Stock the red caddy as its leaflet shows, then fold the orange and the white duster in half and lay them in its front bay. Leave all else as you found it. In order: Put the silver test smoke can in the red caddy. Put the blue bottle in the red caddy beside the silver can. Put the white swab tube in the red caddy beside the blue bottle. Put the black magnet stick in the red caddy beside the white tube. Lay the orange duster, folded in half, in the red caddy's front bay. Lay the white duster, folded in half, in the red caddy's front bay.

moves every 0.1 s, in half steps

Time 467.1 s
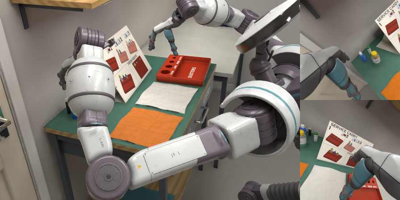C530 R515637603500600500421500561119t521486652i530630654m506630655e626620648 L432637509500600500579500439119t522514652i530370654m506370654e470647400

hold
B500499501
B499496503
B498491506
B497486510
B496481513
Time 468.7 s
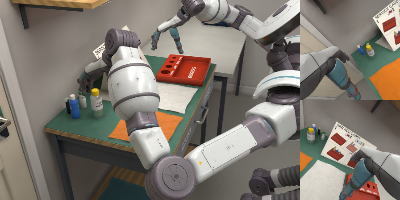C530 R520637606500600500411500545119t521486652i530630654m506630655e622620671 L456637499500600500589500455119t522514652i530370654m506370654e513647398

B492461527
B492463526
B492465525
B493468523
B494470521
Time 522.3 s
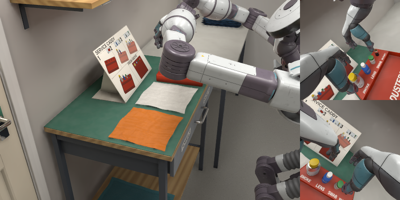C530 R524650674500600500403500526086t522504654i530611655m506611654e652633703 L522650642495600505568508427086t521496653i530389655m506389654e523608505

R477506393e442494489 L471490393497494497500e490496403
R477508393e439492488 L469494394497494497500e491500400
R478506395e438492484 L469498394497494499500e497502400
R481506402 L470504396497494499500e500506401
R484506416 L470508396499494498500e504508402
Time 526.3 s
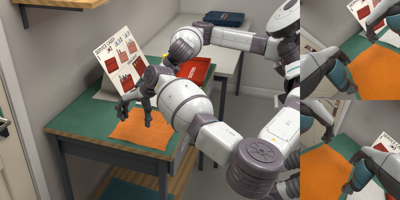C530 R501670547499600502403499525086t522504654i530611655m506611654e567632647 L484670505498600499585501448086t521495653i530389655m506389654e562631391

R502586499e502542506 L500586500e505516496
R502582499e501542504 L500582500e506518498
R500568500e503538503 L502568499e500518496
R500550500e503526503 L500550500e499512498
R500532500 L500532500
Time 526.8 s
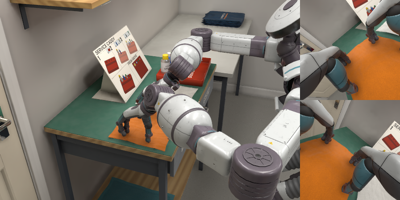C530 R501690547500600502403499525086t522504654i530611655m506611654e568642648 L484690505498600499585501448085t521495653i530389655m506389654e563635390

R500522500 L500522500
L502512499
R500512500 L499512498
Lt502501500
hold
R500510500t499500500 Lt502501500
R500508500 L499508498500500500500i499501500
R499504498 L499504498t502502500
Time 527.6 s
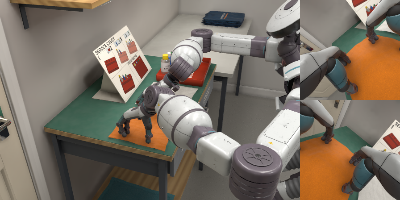C530 R501691547500600502403499526086t522505653i530611655m506612654e568643648 L484691505499600499585500448085t521495653i530388655m506389654e562635391

hold
R500504500 Lm499499500
hold
Rt500500499
Rt500501499i500499500m500498500 Lt501498500i500502500m500502500
Rt500504500i500495500m500495500 Lt501495500i500505500m501505500
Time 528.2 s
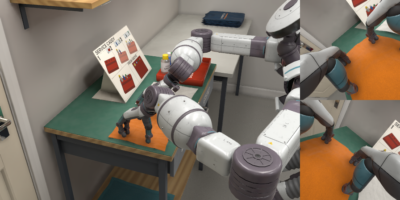C530 R501691547499600502403499526086t521504653i530610655m506611654e568643648 L484691505499600499585501447085t521495653i530389655m505389654e562635391

Rt500507500 Lt500494500
Rt500508501i500495500m500495500 Li500505500m500505500
Ri500495500m500495500 Lt500494500i500505500m500505500
Ri500495500m500495500 Lt500494500i500505500m500505500
Ri500495500m500495500 Lt500494500i500505500m500505500
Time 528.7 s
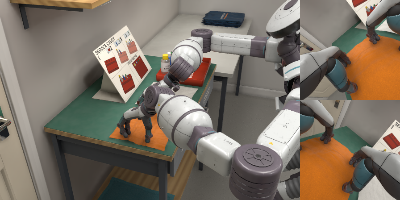C530 R501691547500600502403499525075t521508653i530604655m506604654e568643648 L484691505499600499585501448075t521492653i530395654m506396654e563635390

Ri500495500m500495500 Lt500494500i500505500m500505500
Ri500495500m500495500 Li500505500m500505500
R498504501i500495500m500495500 Lt501494500i500505500m500505500
Ri500495500m500495500 Lt501494500i500505500m500505500
Rt500505500i500495500m500495500 Li500505500m500505500
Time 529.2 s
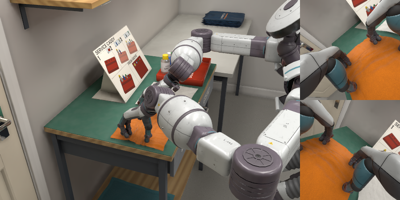C530 R501690547499600502403499525069t521509653i530599655m506597654e568643648 L484690505499600499585501448066t521488653i529401655m506402655e562635391

Ri500495500m500495500 Lt501494501i500505500m500505500
Rt500505500i500495500m500495500 Lt500494501i500505500m500505500
Rt500505500i500495500m500495500 Li500505500m500505500
Rt500505500i500494500m500495500 Li500505500m500505500
Rt500505500i500494500m500495500 Lt501500500i500505500m500506500
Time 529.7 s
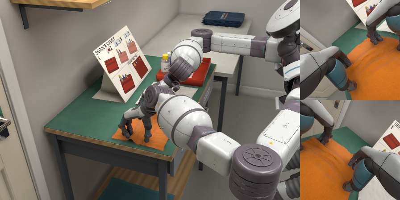C530 R501690547499600502403499525061t521512653i530596655m506590654e568643648 L484690505499600499585500448059t521487654i529408655m506407655e562635391

Rt500506500i500494500m500495500 Li500505500m500506500
Rt500506500i500493499m500495500 Li500505500m500506499
Rt500506500i500498499m500495500 Li500505500m500506499
Rt501506500m500495500 Li500505500m500501500
Rt500507500m500495500 Li500505500
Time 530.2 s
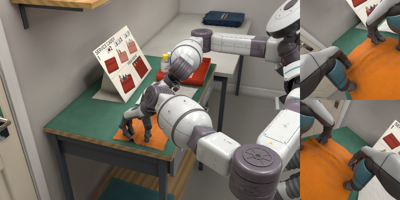C530 R501690547500600502403499525051t521516653i530592654m506581654e568643648 L484690505499600499585501448053t521488654i529415655m506413655e562635391

Rm500495500 Li500506500
Rt500508500m500495500 Li500506500
Rm500495500 Li500506500
Rt501509500m500495500 Li501507500
Rm500495500 Li501507500
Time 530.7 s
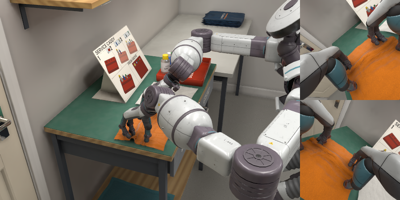C530 R501690547500600502403500525044t521519654i530593654m506573655e568643648 L484690505498600499585501448050t521488654i530422655m506412655e563635390

Rt501509499m500495500 Li500508500
Rt500509499m500495500 Li500509499
Rt500509500m500495500 Li500510499
Rt500507500m500495500 Li500510499
Rt500507500m500495500 Li500510499
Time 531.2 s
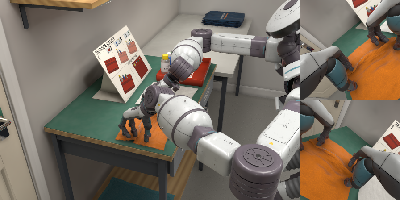C530 R501690547500600502403499525034t521525654i530593654m506566655e568643648 L484690505498600499585502448046t522487654i530429657m506412655e563635390

Rt500509499m500495500 Li500511498
Rt500509499m500495500 Lt500488499i499510496m500504499
Rt500509499 Lt501472496i499518492m500509497
Rt501508500 Lt503459491i498522489m500514496
Rt501508500 Lt504460489i498521490m500513496
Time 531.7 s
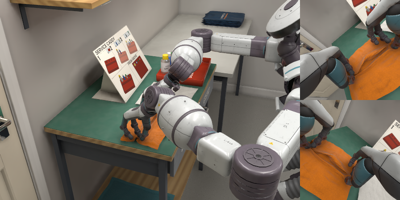C530 R501690547500600502403499525026t521530654i530593654m506560654e568643648 L484691505499600499585501448004t522460650i530449650m506423652e563635390

Rt501508499 Lt503473491m500511497
Rt501511499 Lt504477492m500508498
Lt504475492m500507500
Lt505474491m500506500
Rt500509499 Lt506473490m500506500
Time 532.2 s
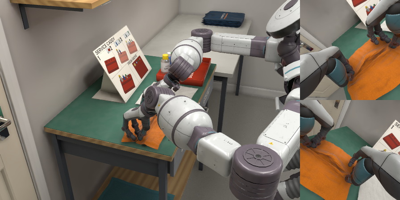C530 R501690547500600502403500525020t521536654i530593654m506560655e568643648 L484691505499600499585501448000t519457650i530447651m506436650e563635390

Rt500509499 Lt506472489i498517491m500506499
Rt500509499
Rt500509499 Lt506473489m500504499
Rt500509499 Lt506472489
Rt500510499 Lm501504498
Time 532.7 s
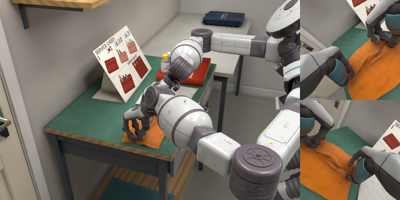C530 R501690547500600502403499525015t521541655i530593654m506560655e568643648 L484691505498600499585501448000t519456650i530446652m506438650e563635390

Rt500510499 Lm501504498
Rt501510499
Rt501511498 L498502501
Rt501513498
Rt502521493i499492499m500495497
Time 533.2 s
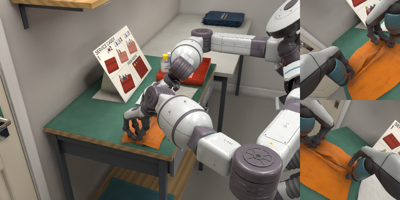C530 R502690547500600502403499525012t521545655i530593654m506562655e568643648 L484691505498600499585501448000t519455651i530446652m507439650e563635390

Rt504534486i499483497m501490494
Rt506544479i499476494m501485492
hold
Rt501535482 Lt506472488
Rm497484491
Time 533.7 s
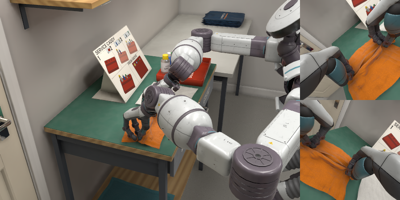C530 R501690547499600502403499526000t529555652i530578652m511564656e568642648 L484691506498600499585501448000t519455651i530446652m507439650e562635391

L497504497
L497504497
Rt498528485m502494496
Rm501498499
hold
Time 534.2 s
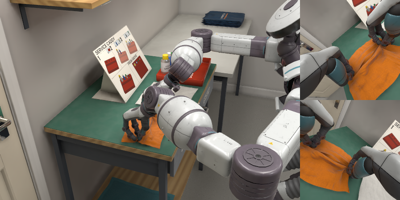C530 R501691547499600502403499525000t528564650i529584653m507549648e568643648 L484691505499600499585501448000t519455651i530446652m507439650e563635390

hold
hold
R498490501 L498492501
R498478501 L497478499
R498462501 L497464499
R500456500e498472501 L502456499
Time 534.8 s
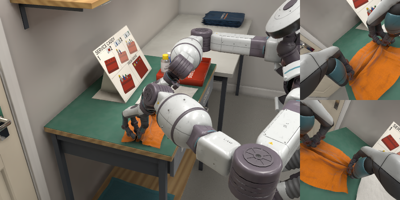C530 R501687547499600502403499525000t528565649i529584653m507549648e568641648 L483687505499600499585501448000t519455651i530446652m507439650e563634390

R500458500 L503458501
R502468499 L500468500
R500482500 L498482501
hold
hold
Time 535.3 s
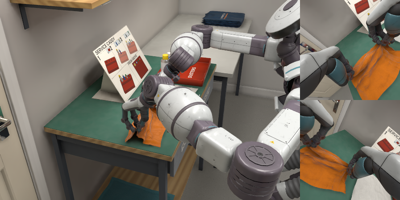C530 R501680547499600502403499525000t528565649i529584653m507549648e568637647 L483680505499600499585501448000t519455651i530446652m507439650e562633391

R500500500
hold
hold
L503498501
Le500494500
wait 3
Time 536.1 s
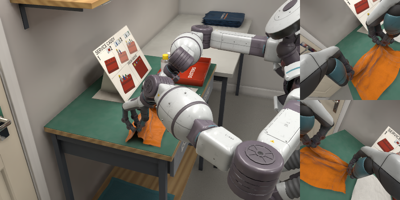C530 R501680547499600502403499525000t528565649i529584653m507549648e567637647 L484680505499600499585501448000t519455651i530446652m507439650e562633391

hold
hold
R500502500 L504510500
R501506502 L510522498
R501508502 L514532497
R499508503 L510534498
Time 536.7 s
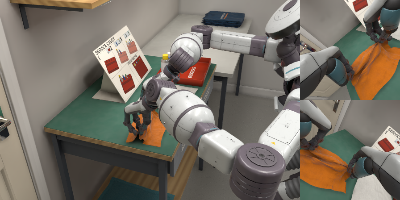C530 R501681547499600502403499525000t527567649i529585653m507549648e568638648 L486685505499600499585501448000t519455651i530446652m507439650e563634390

R494508502 L494526507
R491506504 L477516513
R487506505 L468510517
R487506505 L464508517e476494520
R490504502 L467504515
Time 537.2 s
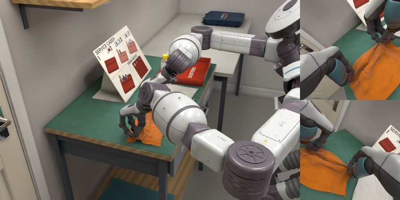C530 R498682548500600502403499525000t527567649i529585653m507549648e568639648 L479688508499600499585500448000t519455650i530446652m507439650e559635393

R492502501 L472502511
L485506506
R496500501 L494502502
hold
hold
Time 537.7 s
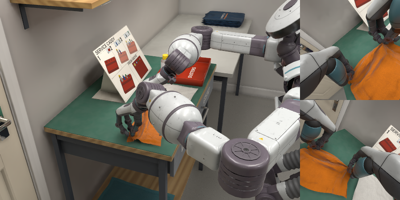C530 R497683548499600502403499525000t527567649i529585653m507549648e568639647 L476689509499600499585500448000t519455650i530446652m507439650e557634396

hold
L511500496
L522498491
L533496487
L539496485
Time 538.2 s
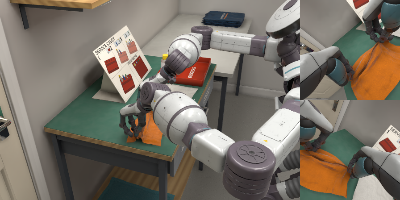C530 R498683548499600502403499525000t527567649i529585653m507549648e568639647 L482688507498600499585501448000t519455650i530446652m507439650e559634393

L537498485
L530498488
L517498493
hold
hold
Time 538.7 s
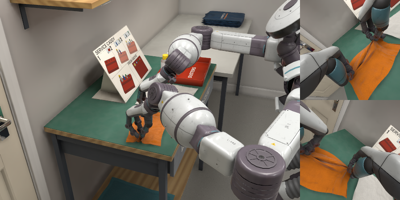C530 R498683548499600502403499525000t527567649i529585653m507549648e568639647 L487687505498600499585501448000t519455650i530446652m507439650e564635389

hold
L500486500t506475490i499514492m500502499
L498472501501500502500t504488497i500499500m499494502
L492466501504500505500t503504502i501482503m499484504
L486470501506498510500t502510503i501477502m499482504
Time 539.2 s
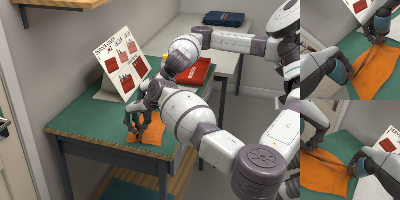C530 R498683548499600502403499525000t527567649i529585653m507549648e568639647 L485682506496600501585504448002t521455651i530436654m506428653e564634389

L480478499510496515500
L478488500511496517500i500489500
L477492501512496519500
L475492503512496519500e513502490
L475492503512496519500e515500488
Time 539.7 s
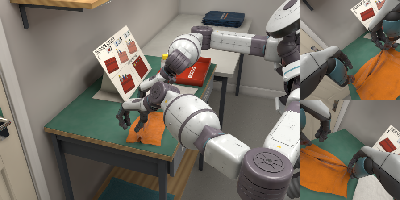C530 R498683548499600502403499525000t527567649i529585653m507549648e568638647 L479679507480598510585522452024t521464653i530420654m505419655e567635387

L477492503512498519500
L481496501508498516500
R500498500 L485496500507498512500
L492498501505498507500
hold
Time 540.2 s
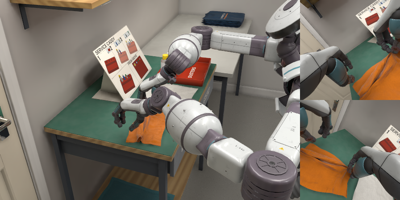C530 R498683548499600502403499525000t527567649i529585653m507549648e568639648 L475677507470594516583534456024t521464653i530420654m505419655e569636385

hold
hold
L496512500499500498500
L493524498498500494500
L490536497494500491500
L490542496494500491500
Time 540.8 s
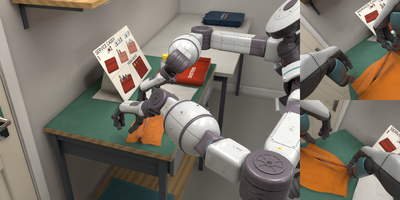C530 R498683548499600502403499525000t527567649i529585653m507549648e568639648 L474682507473595514584530455024t521464653i530420654m505419655e568637386

L492536497
L497526499499500498500
L500518500
L501516502
hold
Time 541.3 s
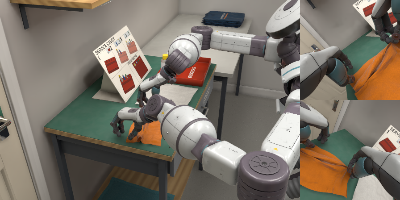C530 R498683548499600502403499525000t527567649i529585653m507549648e568639648 L473689506476596513585528455024t521464653i530420654m505419655e567638387

hold
hold
L498504501t501501500
hold
L500506500t502501500
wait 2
L498504501
L496504501
L488504507
L477504513t502501501
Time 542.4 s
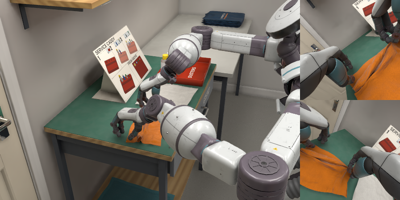C530 R498683548499600502403499525000t527567649i529585653m507549648e568639648 L473689507476596513585527455024t521465653i530420654m505419655e566638388

L469506519
L463506521t502498500e472498522
L461508522t502496499e468496528
L461508520t502495499
L462508519t501495499
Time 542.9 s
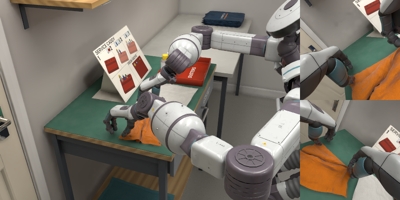C530 R498683548499600502403499525000t527567649i529585653m507549648e568638647 L464689512476596512585527454026t522467653i530420654m505419655e559638394

L463506521
L461506522t501495499
L462504519
L472494515t500497500
L482482509
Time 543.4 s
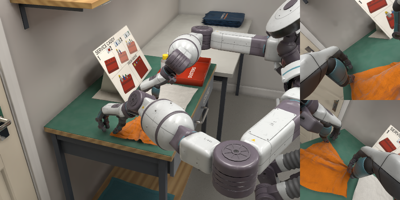C530 R498683548499600502403499525000t527567649i529585653m507549648e568638648 L456689517476596513585527454022t523462653i530420654m505419655e553638399

L495462504500500500500t499500500e495482504
L510450498499500496500t499502500e500476500
L532456489494502491500e511476489
L554474483491504488500
L567486478490504485500
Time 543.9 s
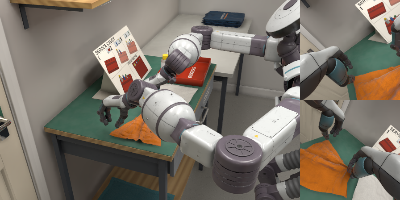C530 R498683548499600502403499525000t527567649i529585653m507549648e568638648 L461679515481598510585522452023t522464653i530420654m505419655e554634398

L570494475488504481500
L568494477488504481500
L567496480488506481500
L555496482490504485500e516486485
L540496486493502488500
